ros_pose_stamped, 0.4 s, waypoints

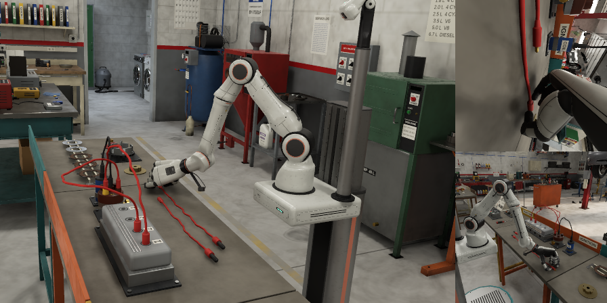R 467 -470 887, -2 -82 -57, 100 1 -5, 18, tips 24 39 155, 24 95 156, 9 62 105, -14 57 94, -31 56 84. Base. Camera 1099 1468 1622, -43 -86 -26, -90 43 6
pose: {position: {x: 0.4673, y: -0.4705, z: 0.8871}, orientation: {x: 0.616, y: 0.638, z: -0.340, w: 0.311}}
gripper: {position: 0.0184}
thumb: {thumb_x: 0.0242, thumb_y: 0.0386, thumb_z: 0.1548}
index: {index_x: 0.0240, index_y: 0.0949, index_z: 0.1562}
middle: {middle_x: 0.0090, middle_y: 0.0617, middle_z: 0.1049}
ring: {ring_x: -0.0142, ring_y: 0.0574, ring_z: 0.0936}
little: {little_x: -0.0308, little_y: 0.0559, little_z: 0.0842}
base: {forward: 0.0000, left: 0.0000, turn_left: 0.000}

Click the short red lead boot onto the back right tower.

pose: {position: {x: 0.4674, y: -0.4708, z: 0.8860}, orientation: {x: 0.614, y: 0.639, z: -0.344, w: 0.311}}
gripper: {position: 0.0122}
thumb: {thumb_x: 0.0242, thumb_y: 0.0441, thumb_z: 0.1548}
index: {index_x: 0.0240, index_y: 0.0913, index_z: 0.1571}
middle: {middle_x: 0.0090, middle_y: 0.0618, middle_z: 0.1051}
ring: {ring_x: -0.0142, ring_y: 0.0573, ring_z: 0.0930}
little: {little_x: -0.0305, little_y: 0.0560, little_z: 0.0835}
